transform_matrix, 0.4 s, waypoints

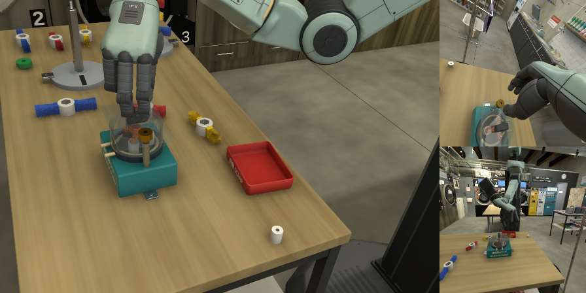R 689 -137 192, 2 4 -100, 48 88 5, 39, tips 20 27 149, 30 84 150, 8 85 150, -13 48 80. Camera 837 472 567, -35 -72 -59, -92 39 8
matrix: -0.876 0.482 0.019 0.689 0.482 0.875 0.044 -0.137 0.005 0.048 -0.999 0.192; gripper: 0.039; thumb: 0.020 0.027 0.149; index: 0.030 0.084 0.150; middle: 0.008 0.085 0.150; ring: -0.013 0.048 0.080

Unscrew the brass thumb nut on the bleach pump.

matrix: -0.883 0.469 0.017 0.689 0.469 0.882 0.042 -0.140 0.004 0.045 -0.999 0.190; gripper: 0.036; thumb: 0.020 0.028 0.149; index: 0.031 0.084 0.150; middle: 0.008 0.084 0.150; ring: -0.013 0.048 0.081
